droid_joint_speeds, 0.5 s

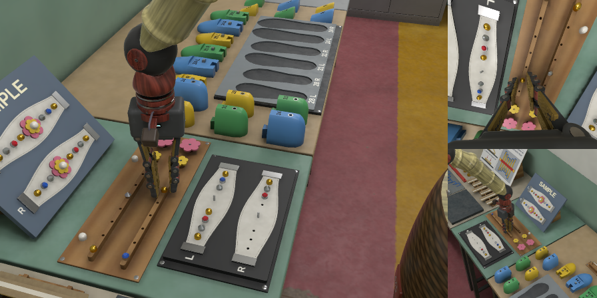R joints 11 31 34 80 0 35 64, 634 -113 38, 0 0 -100, 97 26 1, 21. Torso joints 254. Camera 362 523 651, 19 -77 -62, -97 -23 0

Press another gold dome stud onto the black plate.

[0.00, 0.01, 0.00, -0.01, 0.00, 0.00, 0.00, 1.00, 0.000]
